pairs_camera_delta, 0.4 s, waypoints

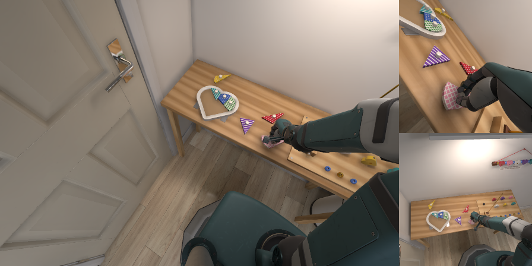R 296 21 727, -1 51 86, 25 -83 49, 7, tips 15 34 124, 24 56 126, 6 58 125. Camera 689, 0 -46 -89

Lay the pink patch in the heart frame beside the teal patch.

position x=-8 y=-53 z=-23 rotation rx=-4.9 ry=-2.6 rz=+19.7 grip=-7 thumb thumb_x=+0 thumb_y=+4 thumb_z=-1 index index_x=-1 index_y=-3 index_z=-1 middle middle_x=+0 middle_y=-2 middle_z=-1
